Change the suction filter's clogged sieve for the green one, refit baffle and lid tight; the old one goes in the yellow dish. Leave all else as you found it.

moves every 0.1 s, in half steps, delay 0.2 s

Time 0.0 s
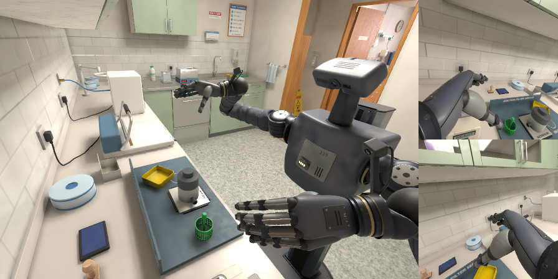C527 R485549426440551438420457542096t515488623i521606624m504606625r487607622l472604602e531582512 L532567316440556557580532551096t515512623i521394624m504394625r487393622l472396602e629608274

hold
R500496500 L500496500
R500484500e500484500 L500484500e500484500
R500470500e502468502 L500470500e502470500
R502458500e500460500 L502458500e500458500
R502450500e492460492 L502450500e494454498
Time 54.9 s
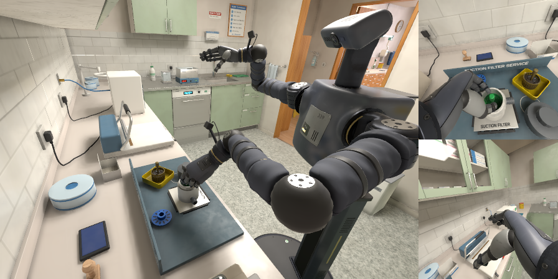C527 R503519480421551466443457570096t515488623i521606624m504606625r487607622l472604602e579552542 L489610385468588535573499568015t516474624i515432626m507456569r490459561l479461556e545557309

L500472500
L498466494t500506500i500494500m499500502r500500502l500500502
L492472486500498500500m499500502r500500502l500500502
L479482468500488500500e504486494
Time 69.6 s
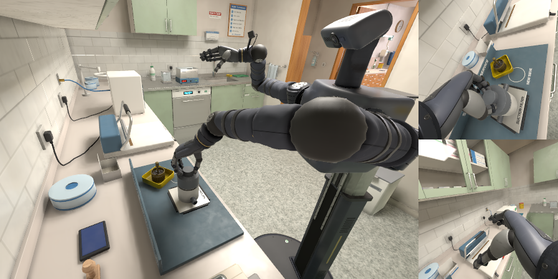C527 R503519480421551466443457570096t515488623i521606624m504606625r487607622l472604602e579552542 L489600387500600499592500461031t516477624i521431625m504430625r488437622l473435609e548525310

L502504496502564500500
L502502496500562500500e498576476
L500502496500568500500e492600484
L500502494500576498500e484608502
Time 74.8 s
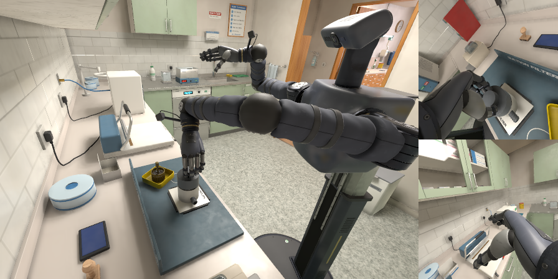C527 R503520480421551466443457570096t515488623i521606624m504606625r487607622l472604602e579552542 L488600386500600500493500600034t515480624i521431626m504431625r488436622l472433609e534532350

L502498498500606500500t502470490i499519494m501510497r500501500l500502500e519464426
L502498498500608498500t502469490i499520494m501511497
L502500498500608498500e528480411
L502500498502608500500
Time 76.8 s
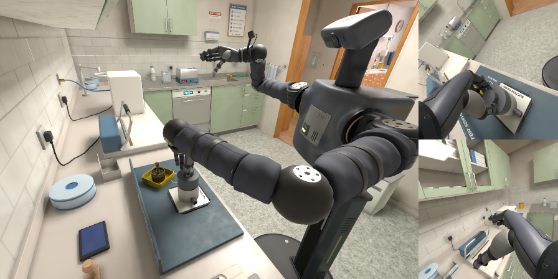C527 R503520481421551466443457570096t515488623i521606624m504606625r487607622l472604602e579552542 L489600386499600500478500402031t515476624i522430626m504430626r488437622l472435609e540555317

L498500498498570498500t501500500i500499500m500501500e476486582
L500500498498542500500t501501500i500498500m500498500r500498500l500498500
Lt500502500i500497500m500497500r500496500l500496500
Lt499503500i500497500m500496500r500495500l500495500
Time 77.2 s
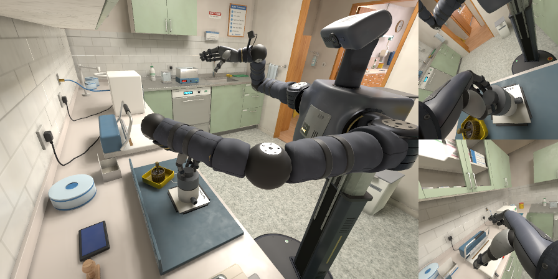C527 R503519481421551466443457570096t515488623i521606624m504606625r487607622l472604602e579552542 L489600386500600501425500434034t516478624i522429626m504429626r488437622l472435609e534553334

Lt499508500i500493500m500492500r500489500l500487500
Lt500507500m500495500r500489500l500488500
Lt500504500r500490500
Li499499499
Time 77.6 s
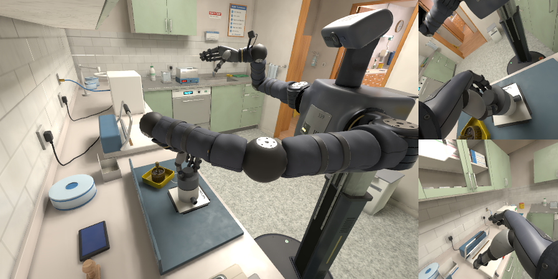C527 R503520480421551466443457570096t515488623i521606624m504606625r487607622l472604602e579552542 L489601386500600500423500436047t515484624i522422626m504422626r488426622l472423609e534553334

L500500500500496500500
L500500500500470500500l500499500
L500500500500438500500
L502500498500414500500e532500405
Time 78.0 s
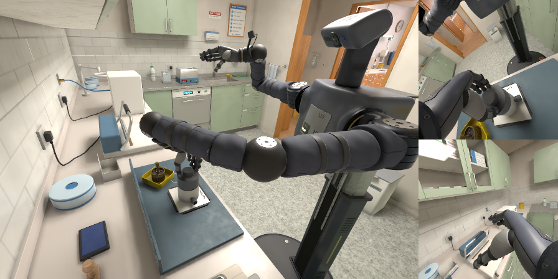C527 R503520480421551466443457570096t515488623i521606624m504606625r487607622l472604602e579552542 L489601386500600500426500433049t515485624i521421625m504421626r488421622l472420609e535553331

L502500498500398500500
L502498500502392500500
L502498502502396502500e542470421
L502498502502408502500e535450445
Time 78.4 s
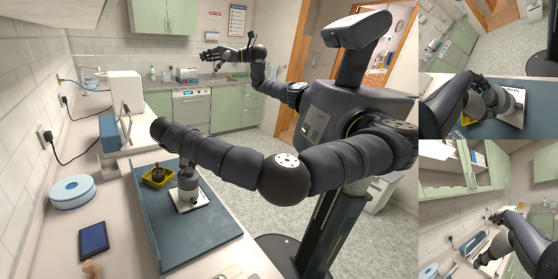C527 R503519480421551466443457570096t515488623i521606624m504606625r487607622l472604602e579552542 L489601386500600499495499400049t515485624i521421625m504421626r488421622l472419609e543553311

L502498504502420502500
L502500502502426500500
L500500502502428500500e510452494
L500500500500430500500e502446508
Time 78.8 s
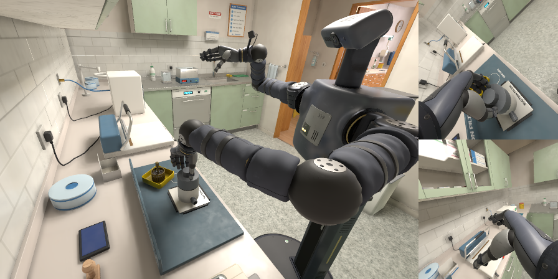C527 R503519480421551466443457570096t515488623i521606624m504606625r487607622l472604602e579552542 L489601386500600499549500413049t515485624i521421625m504421626r488421622l472419609e549543303

L500498502500432500500
L498498502500426500500
L498500502500418500500e479480538
L498500500500410500500
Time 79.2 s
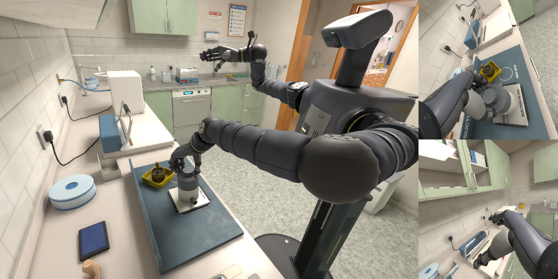C527 R503519480421551466443457570096t515488623i521606624m504606625r487607622l472604602e579552542 L489600386500600500587500450049t515485624i521421625m504421626r488421622l472419609e548534306

L498498500500400500500e463490569
L498500502500392500500e460492585
L498500502500390500500
L498500500500390500500e466508593
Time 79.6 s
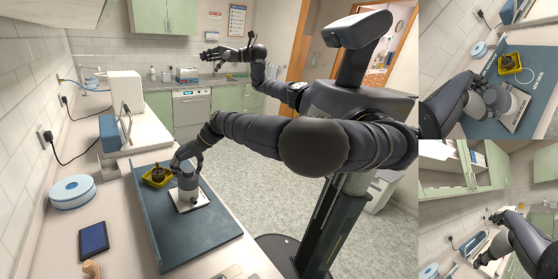C527 R503519480421551466443457570096t515488623i521606624m504606625r487607622l472604602e579552542 L488600386500600500598500519049t515485624i521421625m504421626r488421622l472419609e541532320

L498500500500390500500
L500500500500390498500e476524588
L502502500500390498500e484514586
L502502498500398498500t500495500i500504500m500506499r500506500l500505500e492498580
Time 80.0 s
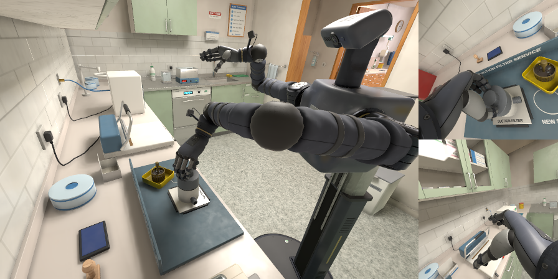C527 R503520480421551466443457570096t515488623i521606624m504606625r487607622l472604602e579552542 L488600386499600501543500590049t515485624i521421625m504421626r488421622l472419609e535535339

L502500500500420498500e497498560
L500498500500448500500t500495500i500505501m500506500l500505500
L500500498500476500500t500496500i500504500m500505500r500506499l500505500
Lt500496500i500504500m500505500r500506500l500505500
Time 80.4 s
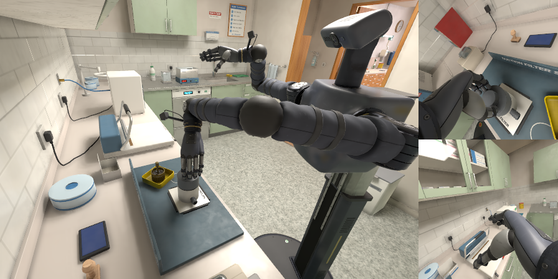C527 R503520481421551466443457570096t515488623i521606624m504606625r487607622l472604602e579552542 L488600386500600500483500599040t515481624i521425625m504427625r488426622l472424609e534536352

L502500498500500500500t500501500i500506500m500505500r500506500l500505500
Lm500502500r500505500l500505500
L500500500i500505500m500499500r500506500l500505500
L500500502500510500500t500490499i500503499m500502499r500503500l500504500
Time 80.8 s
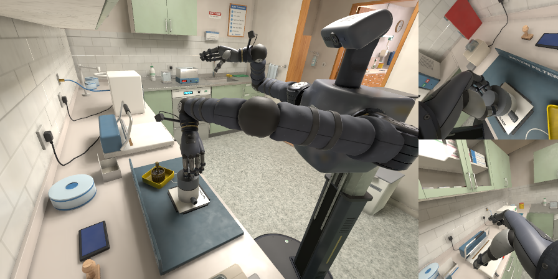C527 R503519480421551466443457570096t515488623i521606624m504606625r487607622l472604602e579552542 L488601386500600500480500598036t515482625i521430626m504431626r488433622l472430609e533536352

L500500502500538500500t501477495i500509497m500506498
L500500502500566500500t502470491i500515495m500509497e507470466
L500500500500590500500t501477494i500514497m501508498
L500498498500604500500t501478494i499515496m501509497r500501500l501502500
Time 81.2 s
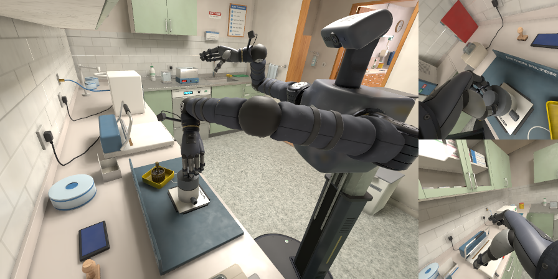C527 R503520480421551466443457570096t515488623i521606624m504606625r487607622l472604602e579552542 L488601387500600500507500600032t516478624i521430625m503431625r488436622l472434609e534533349

L502498498500608500500t501475493i499516496m501510497e520466424
L502500498500608500500t501471491i499518495m500511497
L502500498500608500500t501468489i499519494m500511496e528486411
L502500498500608500500t501467489i499520494
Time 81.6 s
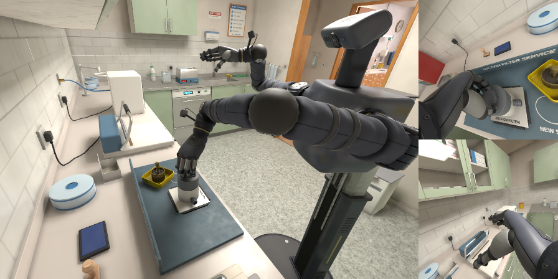C527 R503520480421551466443457570096t515488623i521606624m504606625r487607622l472604602e579552542 L488601387500600500577500563032t516478624i521431625m504431625r488437622l473435609e538526332

L504500498502608498500m501511496e538502407
L504500496502604498500t501468489
L502500496500592500500e531504441
L502500496500580500500e525498459
